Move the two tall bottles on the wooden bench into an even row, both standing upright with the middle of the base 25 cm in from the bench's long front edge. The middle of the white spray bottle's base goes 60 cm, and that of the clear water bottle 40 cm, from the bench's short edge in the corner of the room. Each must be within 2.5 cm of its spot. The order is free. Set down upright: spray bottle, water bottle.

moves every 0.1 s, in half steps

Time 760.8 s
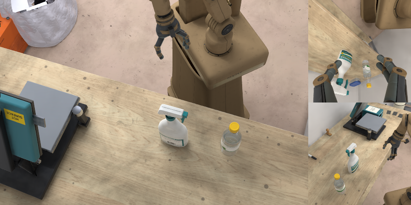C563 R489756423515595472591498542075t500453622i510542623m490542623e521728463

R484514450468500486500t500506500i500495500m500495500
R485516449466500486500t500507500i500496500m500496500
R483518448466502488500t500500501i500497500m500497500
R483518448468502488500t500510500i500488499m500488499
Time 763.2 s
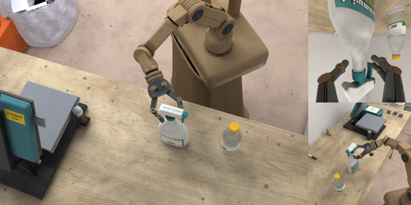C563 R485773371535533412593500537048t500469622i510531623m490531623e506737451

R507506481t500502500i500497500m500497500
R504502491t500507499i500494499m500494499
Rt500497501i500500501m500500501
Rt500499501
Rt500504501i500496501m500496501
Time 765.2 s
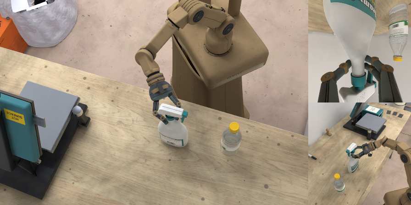C563 R486774370535533412593500537023t500478621i510516623m490513623e506738450

R500474498t500528487
R500462498
R502466500
R502482502
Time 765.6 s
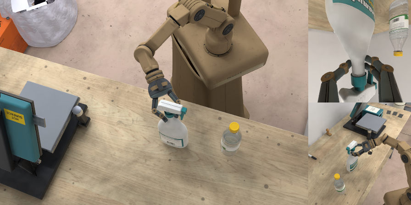C563 R485768370535533412593500537022t500478621i510516623m490513623e507737451

hold
R500496500
hold
hold
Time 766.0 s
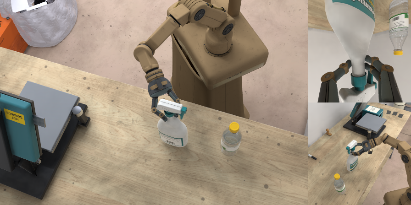C563 R485767370535533412593500537022t500478621i510516623m490513623e507736451

R487498492500506500500
R467496478500514500500
R450494463500520500500
R437496454498524500500
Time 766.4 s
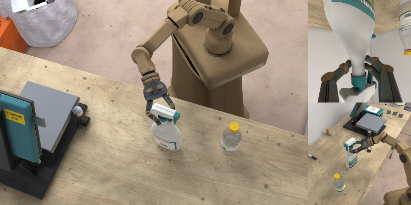C563 R479767365527533410596499529022t500478621i510516623m490513623e505739448

R435502454498526502500
R440506459500524502500
R457512470500518500500
R473518483498512500500
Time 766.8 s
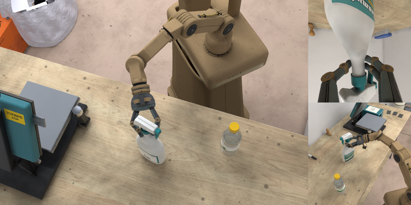C563 R466770356513533407599499513022t500478621i510516623m490513623e500747443

R487518492498508502500
R496514497
R502508500
hold
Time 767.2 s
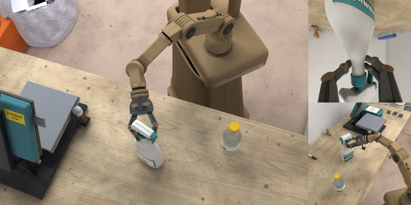C563 R464774354509532406600500510022t500478621i510516623m490513623e499748442

hold
hold
R500502500t500520492i500482493m500484494
Rt500506499i500494499m500495499
R502500500t500499500i500501500m500501500
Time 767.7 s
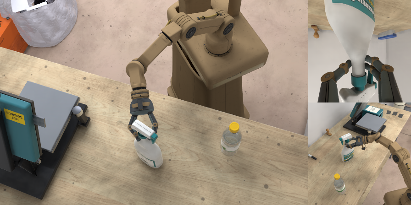C563 R464774355509532406600500510023t500477621i510516623m490514623e499748442

Rt500499500i500501500
Rt500499499i500502499m500501499
Rt500498499i500502499m500502499
Rt500494500i500508499m500508499
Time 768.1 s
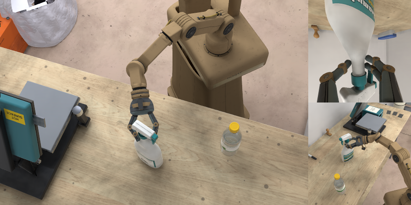C563 R464774355509532406600500510029t500475621i510519623m490516623e499748442

Rt500492501i500509500m500514500
Rm500512500
Rt500498500m500506500
Rt500502500
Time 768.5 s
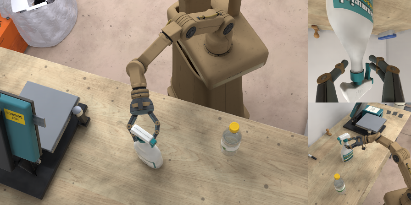C563 R464774355509532406600500510046t500468622i510527623m490528623e499748442

Rt500504500
hold
hold
hold
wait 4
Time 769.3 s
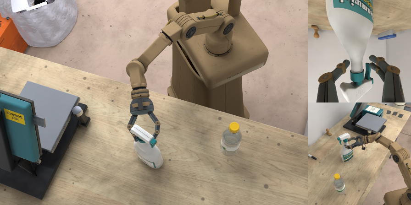C563 R464774355509532406600500510042t500471622i510527623m490528623e499748442

R499490528t500497500i500503500m500502500
R502482559i500504500m500503500
R524498569503490496500t500492500i500509500m500508500
R554522560503480494500t500487500i500513500m500513500
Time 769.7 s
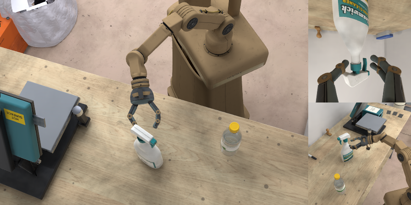C563 R466772365512533406599499512048t500468622i510531623m490531623e501742448

R579528536503476496500t500484500i500516500m500516500
R597524515502474498500
R605522505500472500500
R608522501500472500500m500503500
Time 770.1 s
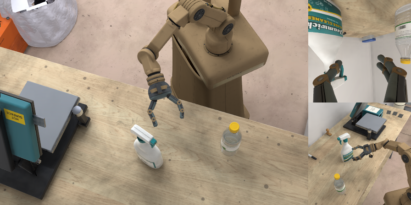C563 R485778371529533410596498530078t500453622i510546623m490545623e507736451

R606522501500472500500
R606522501500472502500
R605520503500472502500
R603520502500474500500
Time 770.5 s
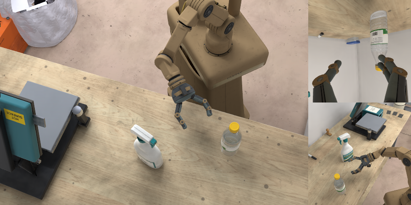C563 R509782372545533417588499547080t500452622i510547623m490547623e514733450

R589518502500476500500
R571514501500480500500
R540508501
R514504500500496500500
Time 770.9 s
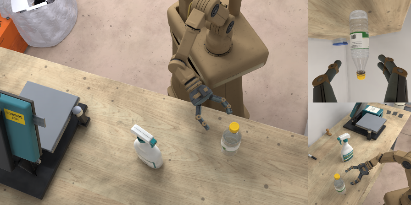C563 R524785373555533423582500558080t500452622i510547623m490547623e517733449

hold
hold
R517512473t500502500i500499500m500499500
R536522447i500498500m500498500
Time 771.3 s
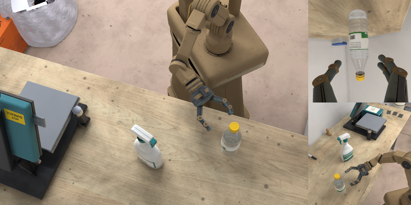C563 R526786371555532423581500558080t500453622i510547623m490547623e517734447

R539524442
R535522449
R527516462
R517510475
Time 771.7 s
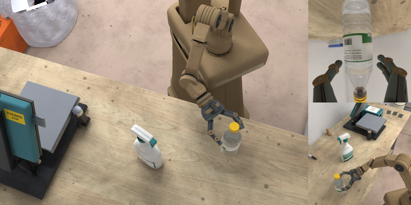C563 R533791360555533423581500559077t500454622i510545623m490545623e519737440

R509506485
hold
hold
Rt500502500i500497500m500497500
Rt500504500i500495500m500495500
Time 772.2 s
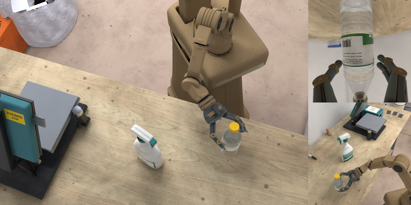C563 R534791358555533423581500558076t500454622i510545623m490545623e519738439

Ri500494500m500495500
Rt500503500i500495500m500495500
Rt500503500i500495500m500494500
Ri500495500
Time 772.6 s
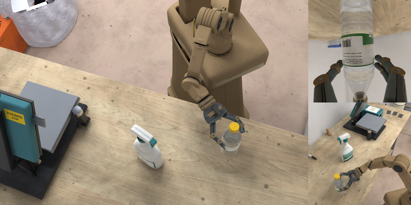C563 R534791358555533423581500558066t500458622i510538623m490539623e519738439

Rt500503500i500495500m500495500
Rt500503500i500495500m500495500
Rt500499500i500495500m500495500
Ri500500501m500495500
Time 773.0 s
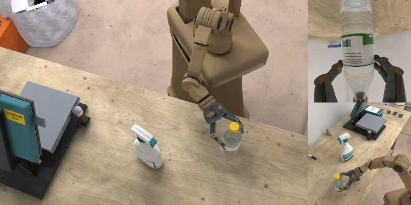C563 R534791358555533423581500558061t500459622i510535623m490534623e519738439

Rt500507500i500496500
Rt500521498i500487498m500488498
Rt500532494i500477495m500480496
Rt500533492i500475494m500476494
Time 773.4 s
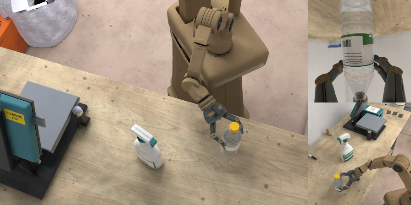C563 R534791358555533423581500558056t500463622i510533623m490532623e519738439

R500500500t500533491i500473494m500474494
R500492500i500473493m500474493
R500482500
R500470500
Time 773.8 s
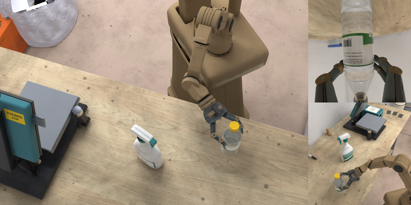C563 R534790358555533423581500558053t500464622i510532623m490531623e520737439

R500466500
R498474500
hold
hold
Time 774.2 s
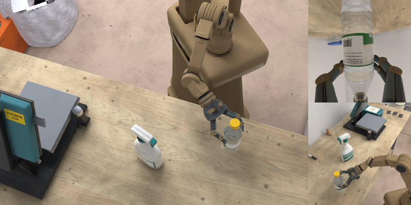C563 R534785358555533423581500558053t500464622i510532623m490531623e521736442

hold
hold
hold
hold
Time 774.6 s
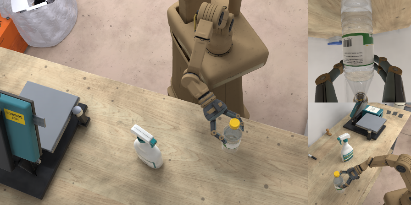C563 R534785358555533423581500558053t500464622i510532623m490531623e521736442

hold
R480498484500508500500
R461496469500518500500
R447498456500524500500
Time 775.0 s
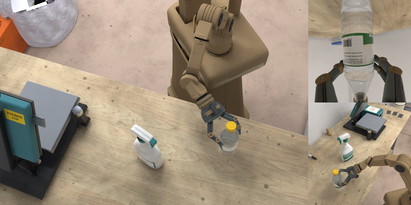C563 R530785355550533420585500553053t500464622i510532623m490531623e520737440

R440498449500528500500
R438498446500532500500
R440500449500532500500
R445506454500528500500
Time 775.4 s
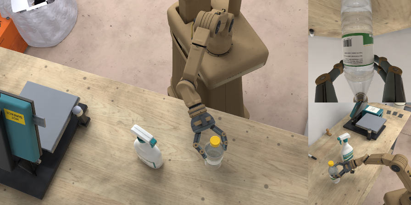C563 R517785343532533411594499534053t500464622i510532623m490531623e518741436

R452512459500524500500
R465518469500518502500
R479520482500512502500
R491518492
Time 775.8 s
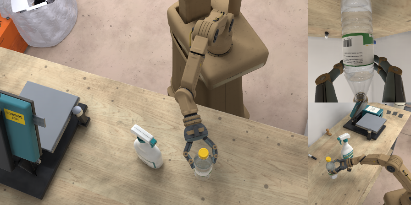C563 R509789336521533408598500522053t500464622i510532623m490531623e516745432

R498514500
R500508502
hold
hold
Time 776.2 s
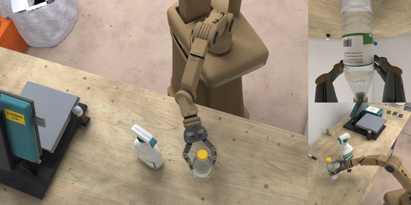C563 R509791336520533408598500521053t500464622i510532623m490531623e516746431

R500498500
R500500500t500525495i500480496m500480496
R500500500t500509499i500493499m500493499
Rt500499500i500501500m500501500
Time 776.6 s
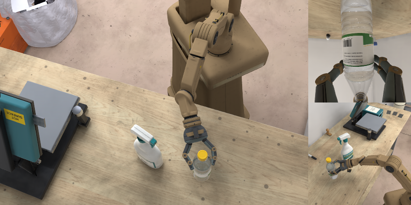C563 R509791336520533408598500521054t500464622i510533623m490532623e516746431

Rt500499500i500501500m500501500
Rt500499500i500501500m500501500
Rt500499500i500501500m500501500
Rt500496500i500506500m500506500
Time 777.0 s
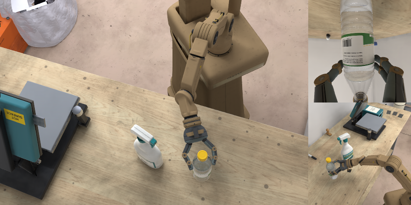C563 R509791336520533408598500521061t500460622i510535623m490534623e516746431

Rt500491500i500511500m500513500
Rm500511500
Rt500497500i500505500m500506500
hold
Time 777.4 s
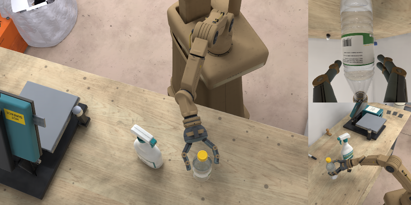C563 R509791336520533408598500521078t500453622i510545623m490545623e516746431

hold
R499498504t500499500i500501500m500501500
R495490528i500502500m500502500
R488480555t500499500i500501500m500501500
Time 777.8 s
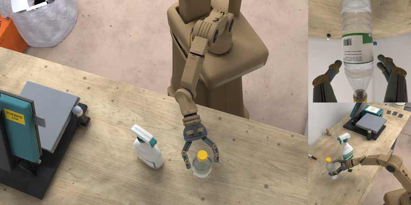C563 R508790339520533408598500521078t500453622i510546623m490546623e516744433

R485468572t500496500i500504500m500504500
R484460576t500498500i500502500m500502500
R486454569t500494500i500506500m500506500
R488454557
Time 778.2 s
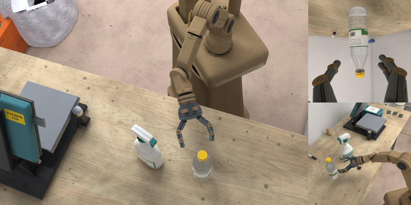C563 R505782355519533407598500520085t500450622i510549623m490549623e517735445

R494472533
R498490510
hold
hold
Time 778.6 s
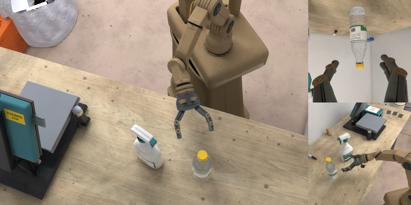C563 R504778359519533408598500521092t500446622i510552623m490552623e519732449

hold
hold
hold
hold
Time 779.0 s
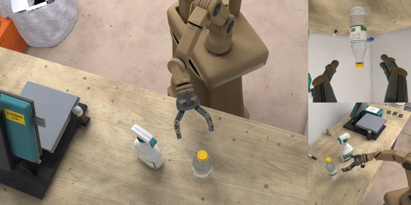C563 R504778359520533408598500521092t500446622i510552623m490552623e519732449

hold
hold
hold
